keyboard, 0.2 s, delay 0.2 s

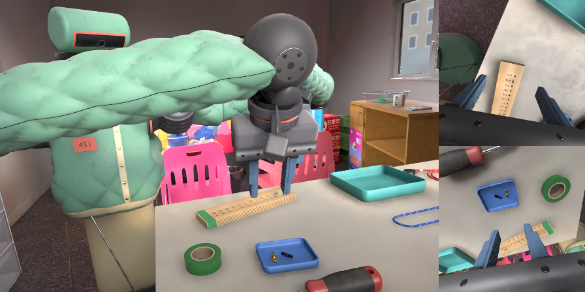R 65 174 431, -3 93 36, -100 0 -8, 40. L 142 192 674, -7 100 -4, 47 0 -88, 84. Camera 301, -2 23 97, 100 8 0

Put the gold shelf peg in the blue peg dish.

esc
